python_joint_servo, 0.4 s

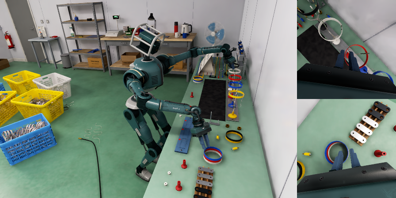R joints 90 43 -100 68 68 -63 58, 661 -367 105, 45 -22 -86, -43 -90 1, 22. L joints 108 58 -94 72 68 -92 59, 569 518 279, 29 41 -87, 76 -64 -5, 15. Torso joints 358. Base. Camera 906 -1235 887, -52 71 -47, 83 56 -6
right.servo_j([1.579, 0.755, -1.745, 1.193, 1.187, -1.107, 1.016])
right.gripper.move(0.022)
left.servo_j([1.887, 1.018, -1.640, 1.250, 1.183, -1.598, 1.030])
left.gripper.move(0.015)
torso.move(0.358)
base.move(0.000, 0.000, 0.000)

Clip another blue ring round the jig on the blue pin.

right.servo_j([1.517, 0.727, -1.744, 1.132, 1.168, -1.048, 1.013])
